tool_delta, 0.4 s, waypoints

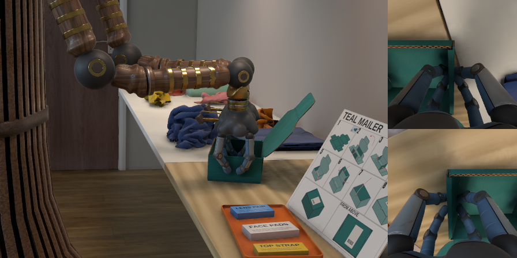R 137 477 1752, 1 100 5, 78 -3 62, 30, tips 0 -26 177, 24 3 177, 3 24 176, -24 -2 176. L 165 488 1980, 0 100 -3, -62 2 78, 10, tips 0 16 177, 14 -1 177, 2 -14 177, -14 2 176. Base. Camera 1323, 1 20 98, 100 -3 0

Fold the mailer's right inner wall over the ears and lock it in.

R497496510500500500470t500518490i476492486m493477486r525505485 L501501507500500500490t504480488i476516483m484525482r520483486 B500500500
